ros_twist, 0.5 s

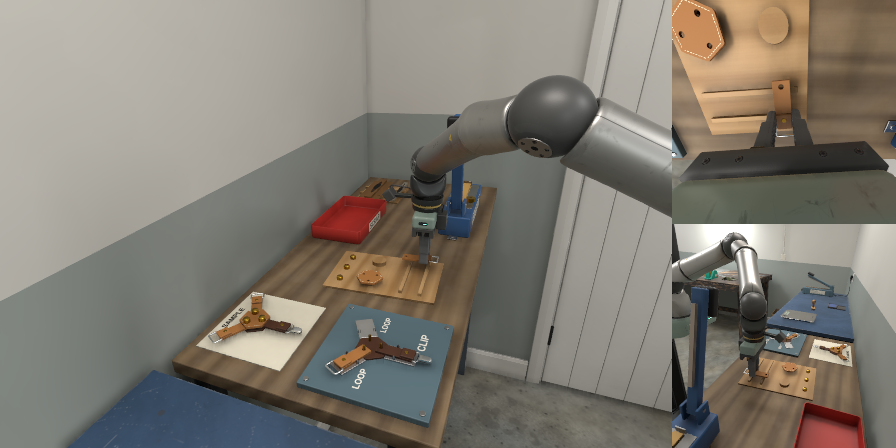R 585 -231 41, 0 0 -100, 9 -100 0, 21. Base. Camera 409 617 516, 39 -82 -41, -91 -41 -5

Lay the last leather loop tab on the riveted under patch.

twist: {linear: {x: 0.024, y: 0.122, z: 0.040}, angular: {x: 0.00, y: -0.01, z: 0.94}}
gripper: {position: 0.000}
cmd_vel: {linear: {x: 0.000, y: 0.000}, angular: {z: 0.000}}
